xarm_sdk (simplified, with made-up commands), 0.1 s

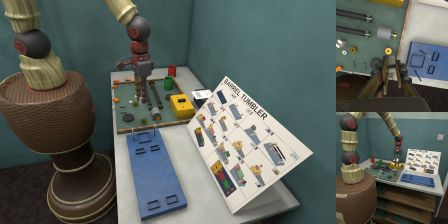R 474 -206 166, 1 1 -100, 31 -95 -1, 15. Base. Camera 448 -859 604, 17 77 -62, 98 -18 4
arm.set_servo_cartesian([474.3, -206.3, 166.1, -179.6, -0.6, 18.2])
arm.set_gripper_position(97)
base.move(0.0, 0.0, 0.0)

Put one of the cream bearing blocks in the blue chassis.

arm.set_servo_cartesian([483.0, -264.8, 165.0, -180.2, -0.3, 16.8])
arm.set_gripper_position(48)
